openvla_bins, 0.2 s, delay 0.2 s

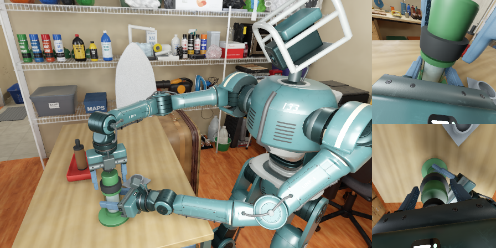R -245 186 741, -3 91 42, 89 -16 42, 77. L -259 249 772, -95 4 32, 28 -40 87, 55. Base. Camera 628, 2 -91 -42

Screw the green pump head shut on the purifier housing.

128 129 128 131 52 93 179 128 128 128 128 128 128 105 128 128 128
